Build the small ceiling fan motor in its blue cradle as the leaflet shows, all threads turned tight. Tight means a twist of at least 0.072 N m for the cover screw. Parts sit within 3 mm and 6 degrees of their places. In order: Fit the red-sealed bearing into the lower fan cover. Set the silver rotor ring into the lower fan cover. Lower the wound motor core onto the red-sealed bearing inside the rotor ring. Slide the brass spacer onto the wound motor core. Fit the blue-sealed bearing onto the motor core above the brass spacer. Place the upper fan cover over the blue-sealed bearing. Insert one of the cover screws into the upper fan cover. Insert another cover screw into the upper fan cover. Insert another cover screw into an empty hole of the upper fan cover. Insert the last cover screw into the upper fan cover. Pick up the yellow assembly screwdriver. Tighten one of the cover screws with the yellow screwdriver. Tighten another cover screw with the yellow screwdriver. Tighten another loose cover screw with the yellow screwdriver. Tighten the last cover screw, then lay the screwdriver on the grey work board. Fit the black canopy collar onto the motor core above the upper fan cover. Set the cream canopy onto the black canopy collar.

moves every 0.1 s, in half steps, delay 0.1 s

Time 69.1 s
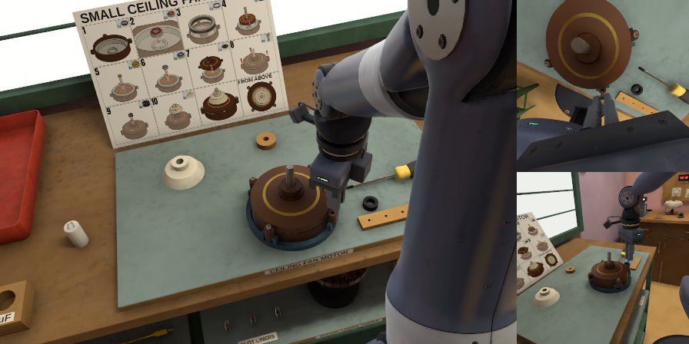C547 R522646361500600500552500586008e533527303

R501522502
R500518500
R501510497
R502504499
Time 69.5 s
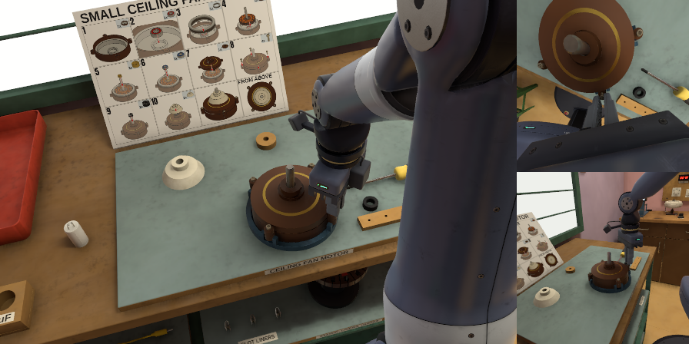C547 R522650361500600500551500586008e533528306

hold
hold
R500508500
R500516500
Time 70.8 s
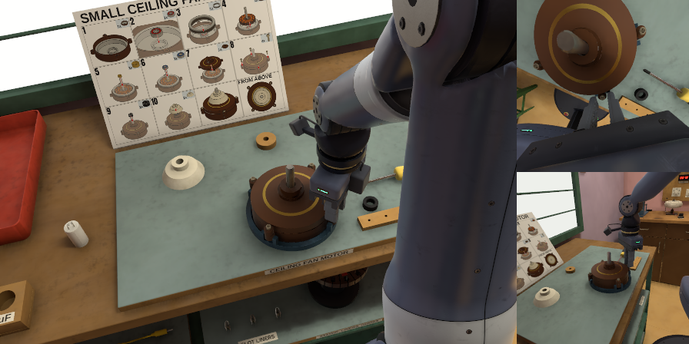C547 R522650361499600500551500586020e533527305

R543464530503480517500
R560480541504472526500
R572498550504468530500
R576506553505466532500
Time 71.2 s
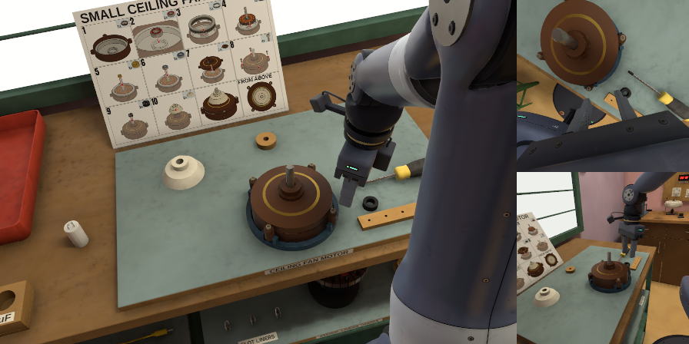C547 R532644368484599501537504593052e540528308

R576508553505464532500
R573506552505464532500
R575506551505464532500
R574506549505464532500
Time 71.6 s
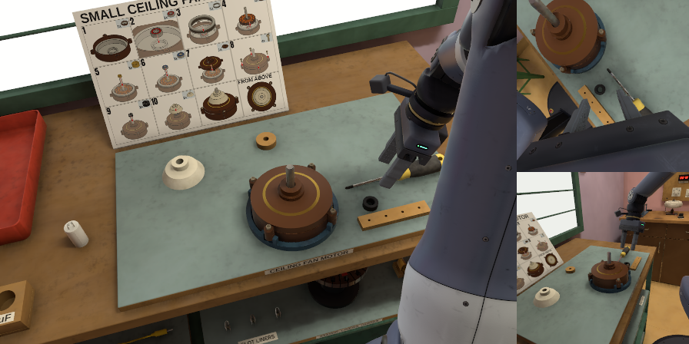C547 R548645380460592498510507599052e554536324

R573506548505466532500
R573514548504466530500
R567524542505470527500
R544550527504480519500
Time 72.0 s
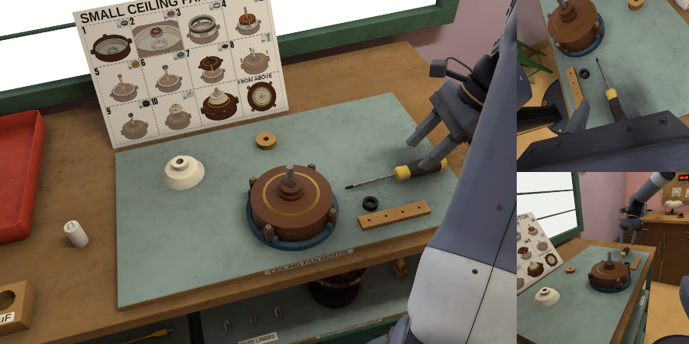C547 R564648390442580488483503599052e569552339

R519568512502490508500
R504562502
R500544500
R500522500
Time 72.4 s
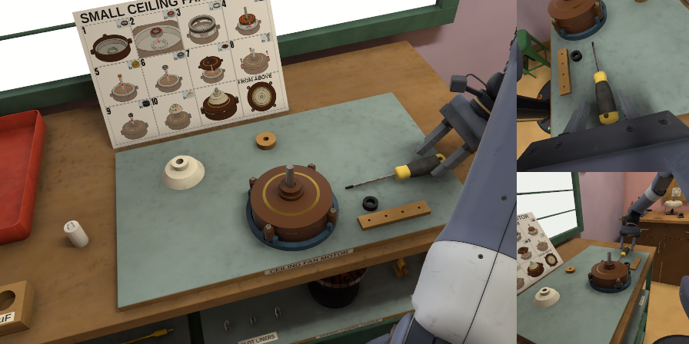C547 R569660393437576485476500597052e574562346

hold
hold
hold
R497496499500500500500
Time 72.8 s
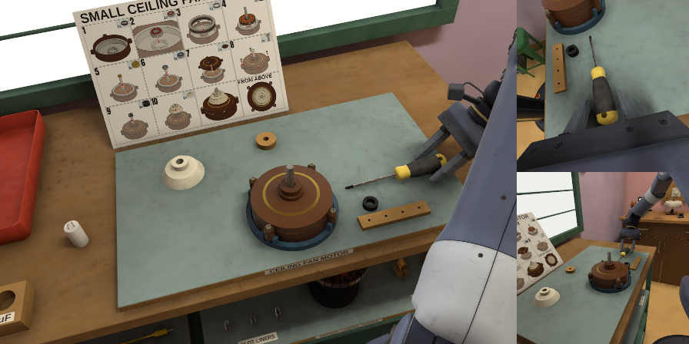C547 R569662393438577485476500597052e574562346

R496494500500500500497
R496496500
hold
R499500498500500500497
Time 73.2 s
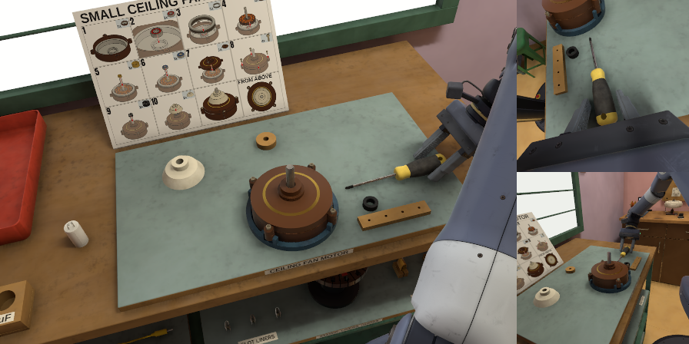C547 R568662394438577485476500597049e574562346

hold
R499498498500500500497
hold
R500498500500500500497
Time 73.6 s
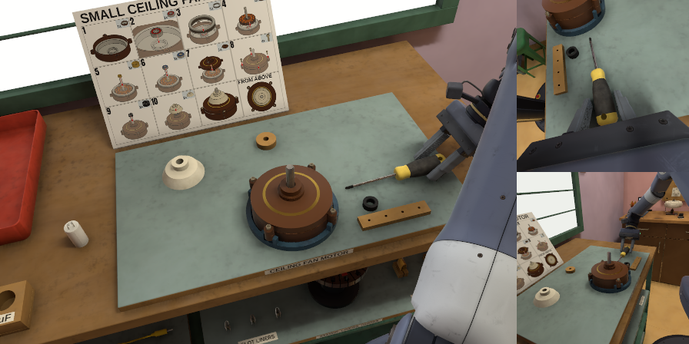C547 R568662393437577485476500597043e574562346

hold
R499500498500500500497
hold
R499498498500500500497
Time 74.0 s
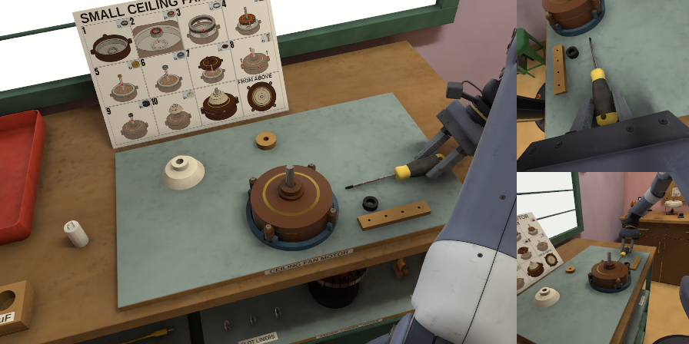C547 R568662393437576485476500597037e574562346

hold
R500500500500500500497
hold
hold
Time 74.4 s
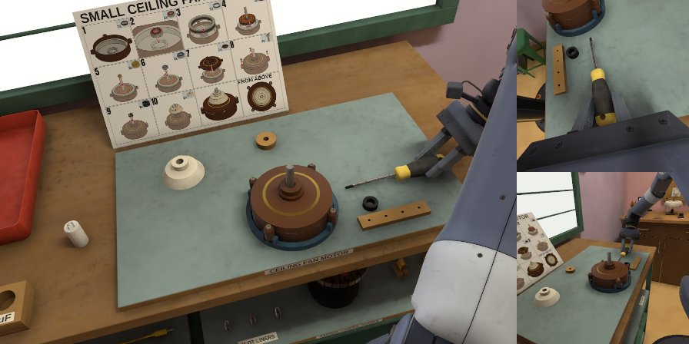C547 R568662394437576484476500597033e574562346

R499496498502500499500
R499484498504500491500
R497468499505500481500
R495454499507500473500
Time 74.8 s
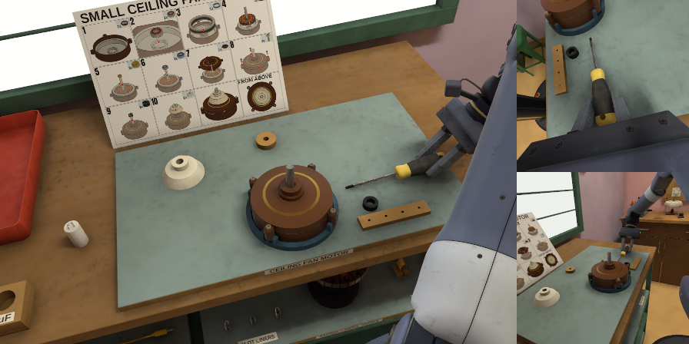C547 R568659394443581486476500597033e571557344

R493448497508500467500
R492448495508500467500
R490450494508500467500
R486454497508500467500
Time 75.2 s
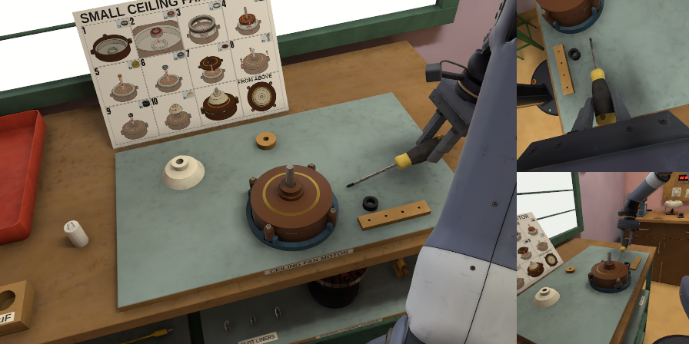C547 R566648393465593491476500597033e560544334

R484454496510500466500
R481456495509500464500
R477458493508500467500
R474460492508500467500
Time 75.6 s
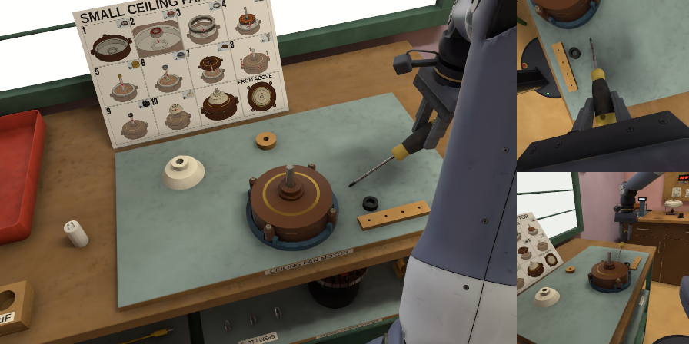C547 R562639392490600498476500597033e549535324

R472462491507500465500
R469466491508500467500
R467468492508500467500
R463470489508500467500
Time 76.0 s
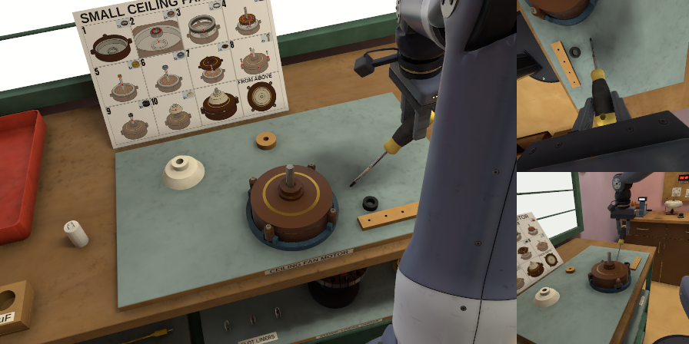C547 R556631390516599504476500597033e540531315

R461472489508500467500
R461476489508502467500
R458480488510502466500
R456482489508500467500
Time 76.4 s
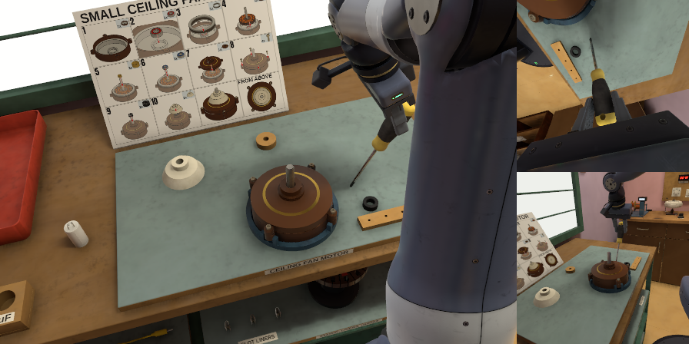C547 R547626388541591510476500597033e533529311

R455484487508500467500
R456488489508500467500
R456492489508500467500
R462496490507500473500
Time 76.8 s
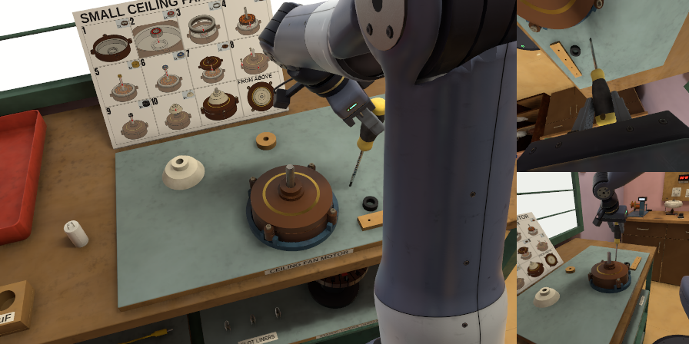C547 R538623386560578515476500597033e528529311

R472500491507500480500
R487506494503500489500
R496508498
R500508500497502514500
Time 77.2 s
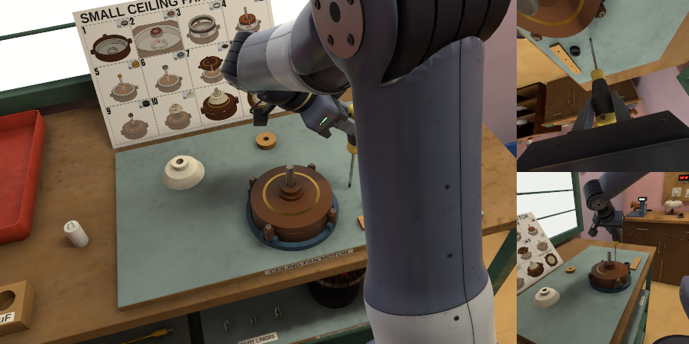C547 R533624385570569518475500597033e522532314

R499506498493500527500
R501506497490500534500
R498508497489500537500
R498508497489500537496
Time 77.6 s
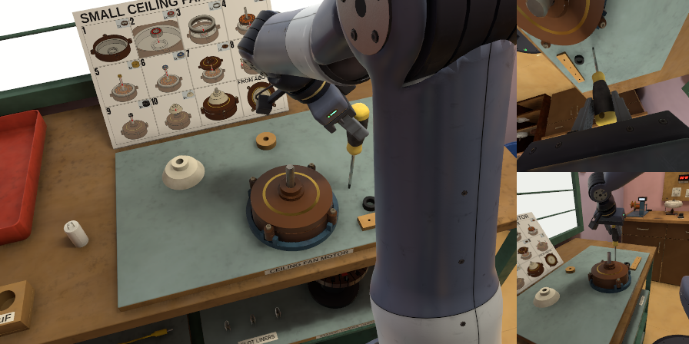C547 R533625385552584514476499597034e527529311

R498508497489500537508
R496510498489498537500
R498510497488498538500
R498510497488500538500
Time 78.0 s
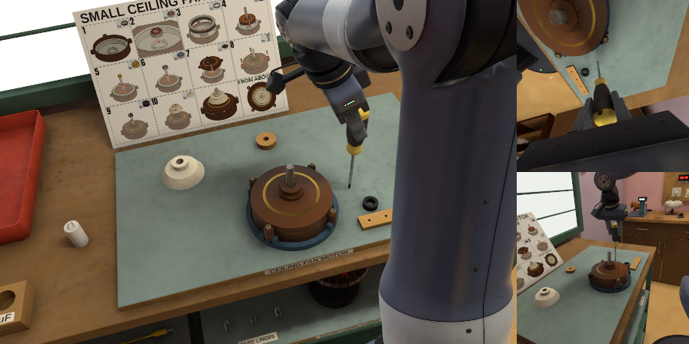C547 R532625385529595508476499597034e532528308

R498510497488500538500
R498510497489500537500
R496510498490500534500
R496510498493498520500
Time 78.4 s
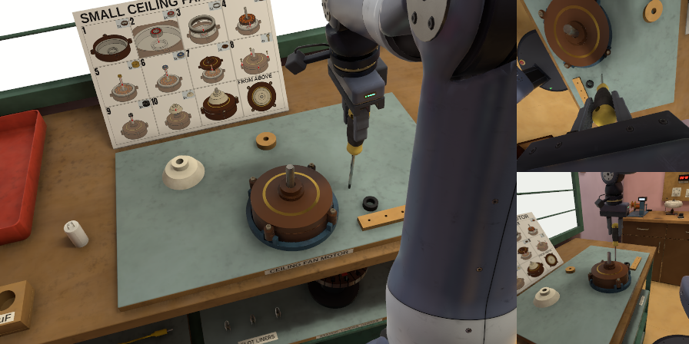C547 R531626384503600502476499597034e535528309

hold
hold
hold
R501510497498500501490
R501506497
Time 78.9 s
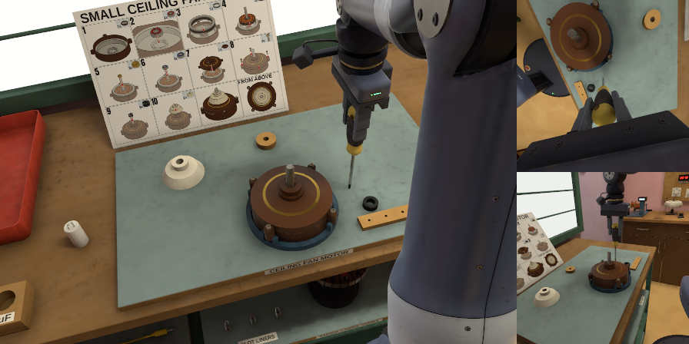C547 R531626384500600501476499597034e536528309

R501492497
R501470497
R500436500
R500418500500498500500
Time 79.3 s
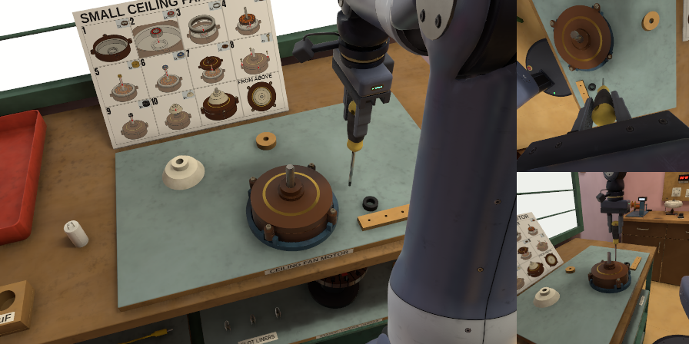C547 R531619384500600500476500597033e536528306

R497426499500480500500
R495442499500456500500
R491464501500426500500
R490480503500404500500
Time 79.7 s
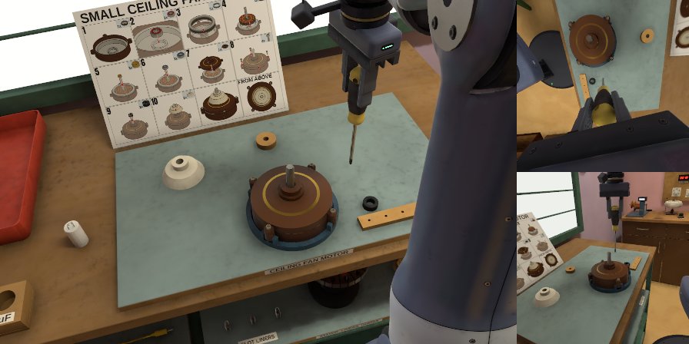C547 R530606384500600500446500584033e536527302

R488494503500396500500
R488498503500394500500
R488500503500394500500
R488500503500394500500
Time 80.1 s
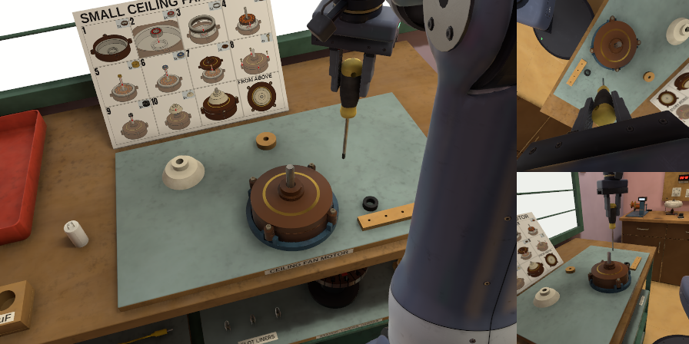C547 R527605385500600500402500520033e535527303

R488500503500396500500
R487500505500394500500
R487502505502394499500
R487502505502392499500
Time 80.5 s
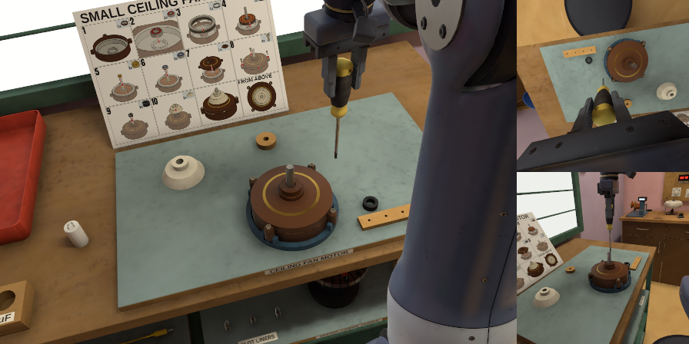C547 R524606386500600500417500444033e535527305

R489500504499394498500
R487498505499394498500
R486498504500392500500
R486500504500394500500
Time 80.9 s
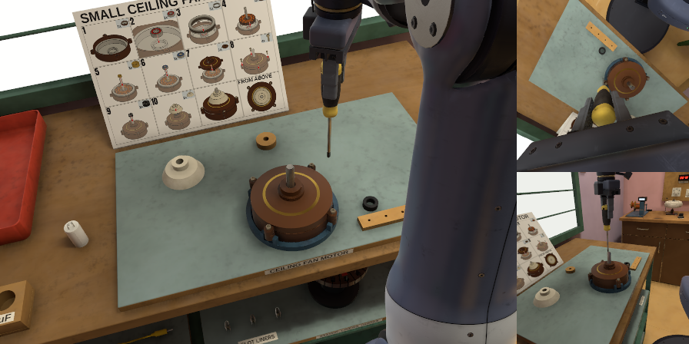C547 R521606387500600500483500401033e534528306

R486500504500396500500
R486500504500394500500
R484500505502392499500
R484500505502394499500
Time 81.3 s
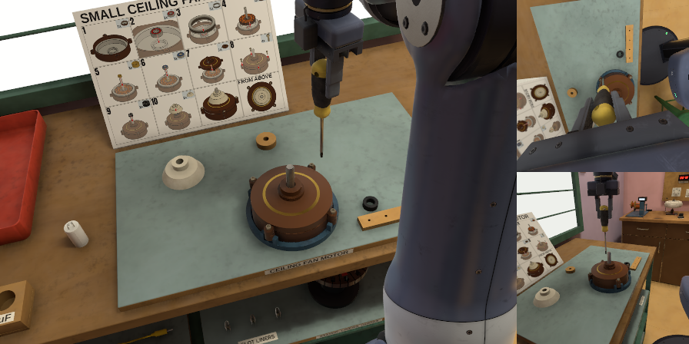C547 R517606389500600500559500419033e533528308

R484502505500394500500
R486506504500398500500
R489514504500416500500
R492522502500440500500
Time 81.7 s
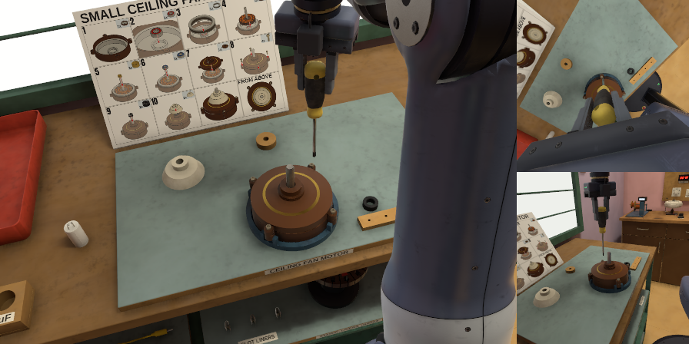C547 R514608390500600500598500479033e532529309

R496516500500468500500
hold
R502498499
hold
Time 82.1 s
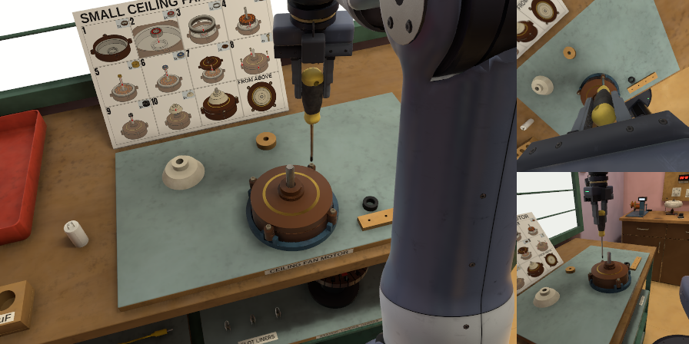C547 R514610390500600500600500494033e531529310

hold
R500502500
R500506500
R502508499
R502508499
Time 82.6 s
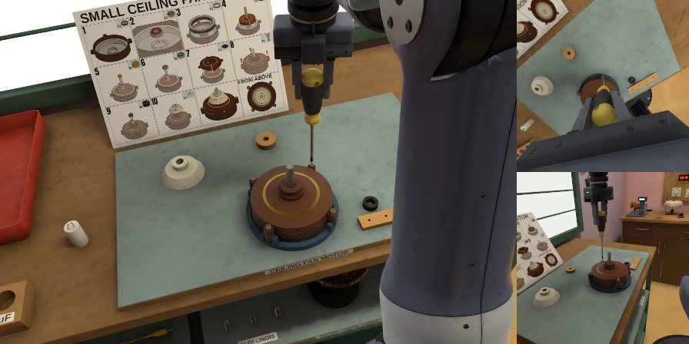C547 R514611390500600500600500493033e531529310

R502508499
R500508500
hold
hold
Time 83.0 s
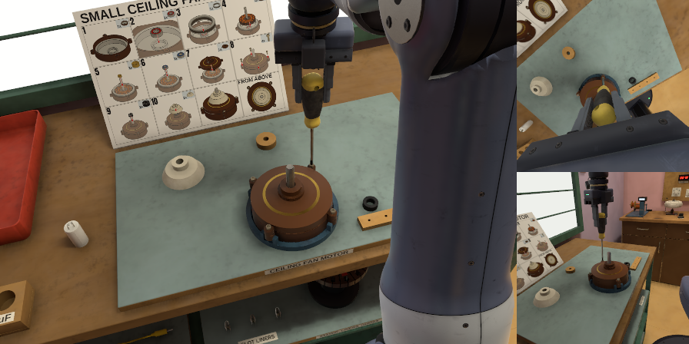C547 R514613390500600500600500493033e531529311

R502504499500548500500
R502504499500598500500
R503504498501618502500
R503504498501620502500
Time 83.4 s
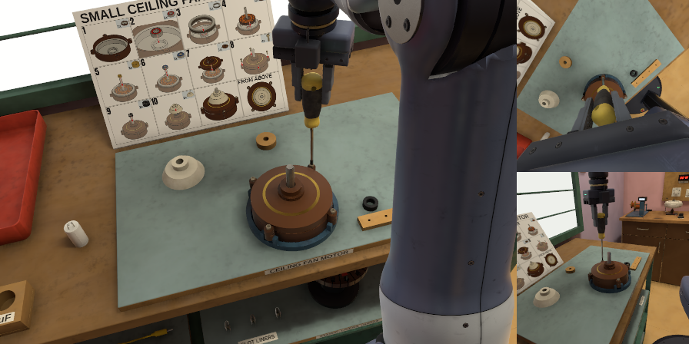C547 R514612390500600500586500449033e531529311

R502504499500618500500
R502504499500618500500
R501502497501618502500
R502502496501620502500
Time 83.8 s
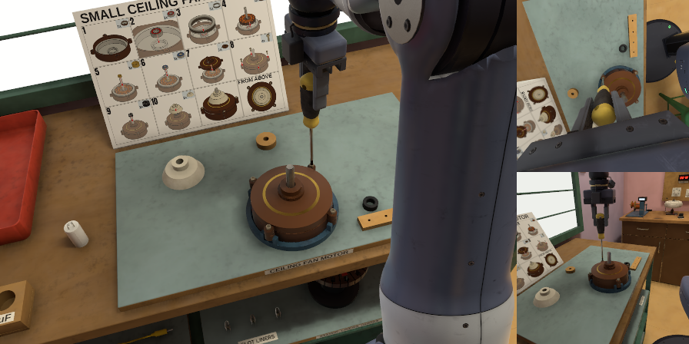C547 R514613390500600500515500401033e531529310

R501502497501616502500
R499502498500618500500
R499502498500620500500
R499502498501618502500
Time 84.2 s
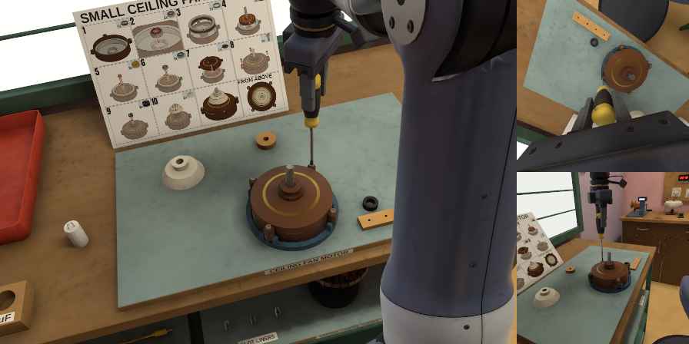C547 R514613389500600500433500426033e531529310

R499502498501620502500
R499502498501618502500
R499502498501618502500
R498502501501616502500
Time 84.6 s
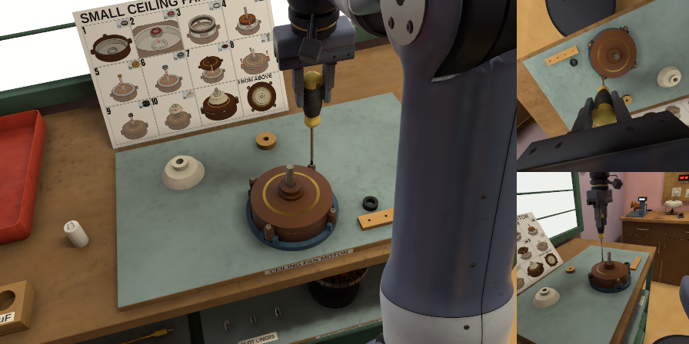C547 R514613389500600500400500506033e531529310

R498502501500618500500
R498502501500620500500
R498502501501616502500
R499502503501618502500
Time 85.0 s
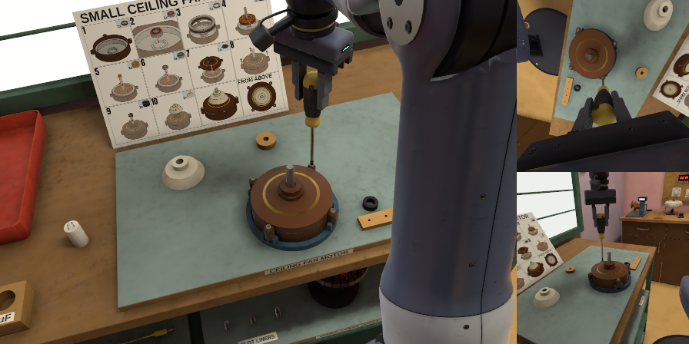C547 R513613389500600500441500581033e531529310

R499502503500618500500
R501500502500610500500
R500494500501570502500
R502486499500516500500
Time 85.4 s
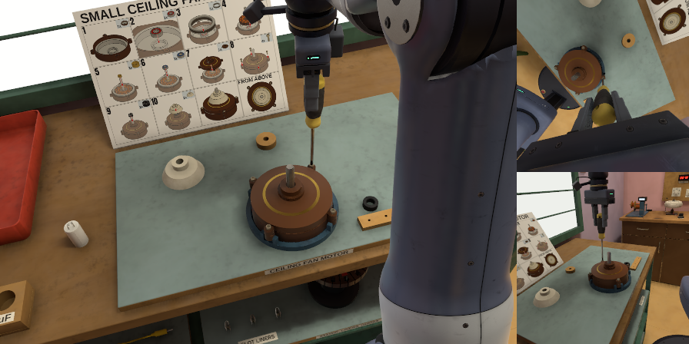C547 R513613389500600500519500598033e531529310

R501488497500454500500
R501496497500406500500
R501498497500386500500
R502498496500384500500
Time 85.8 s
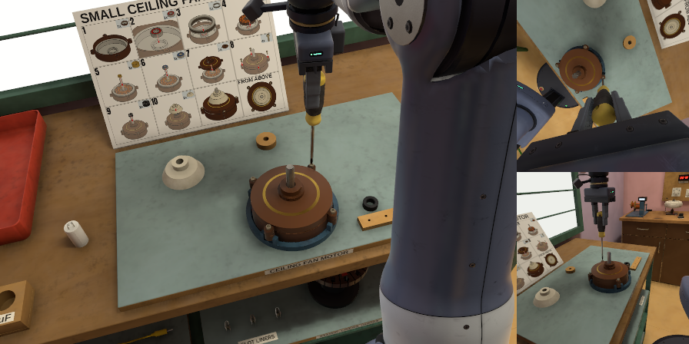C547 R513611389500600500476500597033e531529310

R502498496500382500500
R503500498500382500500
R503500498501384497500
R504500500501382497500
